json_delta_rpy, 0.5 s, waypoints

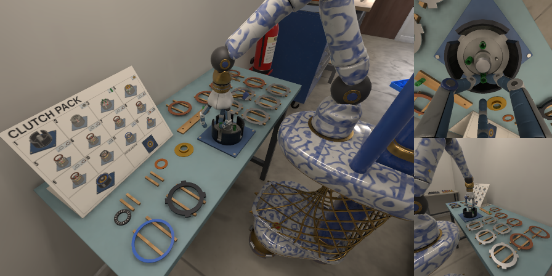R 414 234 74, 0 0 -100, -26 97 0, 39, tips 0 -13 146, 12 7 146, -48 28 147. Base. Camera 82 780 604, 42 -59 -69, -81 -58 0

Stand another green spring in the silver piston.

{"arm": {"position": {"x": -0.2, "y": 0.1, "z": -12.8}, "grip": 0.17, "thumb": {"thumb_x": 0.0, "thumb_y": 3.9, "thumb_z": -1.8}, "index": {"index_x": -2.8, "index_y": -5.5, "index_z": -2.1}, "middle": {"middle_x": -0.3, "middle_y": 0.1, "middle_z": 0.0}}}
